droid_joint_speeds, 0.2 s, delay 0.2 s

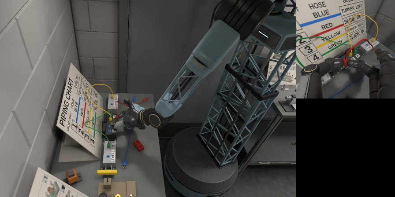R joints -35 83 -18 91 96 -35 81, 753 31 138, 45 -65 -61, -83 -56 -1, 6, tips 0 -17 158, 30 94 176, 0 13 160, -30 95 177. Torso joints 957. Camera 958 721 955, -34 -65 -68, -92 38 9

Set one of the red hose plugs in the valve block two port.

[0.04, 0.16, -0.05, -0.17, 0.03, 0.01, -0.02, 1.00, 0.000, 0.000, 0.000, 0.000, 0.000, 0.000, 0.000, 0.000, 0.000, 0.000, 0.000, 0.000, 0.002]
